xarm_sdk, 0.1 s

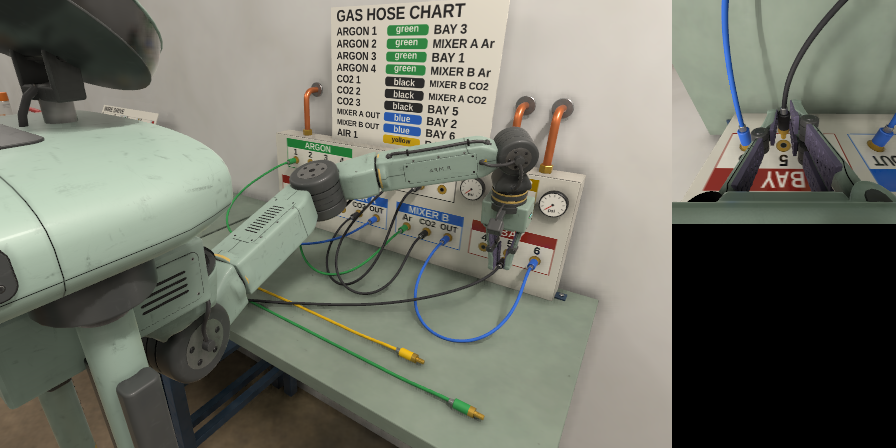R 804 -277 96, 20 0 -98, -1 100 0, 15. Base. Camera -8 -458 519, 73 55 -41, 60 -80 -1
arm.set_servo_cartesian([804.5, -277.4, 95.8, -180.0, 11.4, -179.5])
arm.set_gripper_position(104)
base.move(0.0, 0.0, 0.0)

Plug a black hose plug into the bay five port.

arm.set_servo_cartesian([806.0, -277.0, 97.3, -179.9, 11.4, -179.5])
arm.set_gripper_position(0)
